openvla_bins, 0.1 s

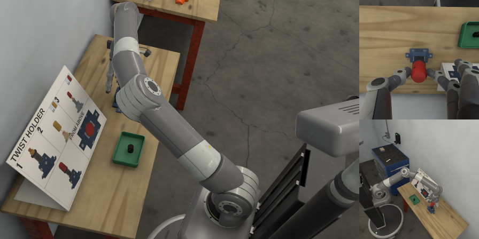R -230 -183 1335, -16 62 77, -19 75 -64, 35, tips 0 -31 175, 30 95 176, 0 28 177, -30 96 176. Base. Camera 1917, 15 -62 -77

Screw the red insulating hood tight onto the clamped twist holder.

128 128 128 134 104 98 65 128 128 128 128 128 128 128 129 128 128 128 128 128 128 128
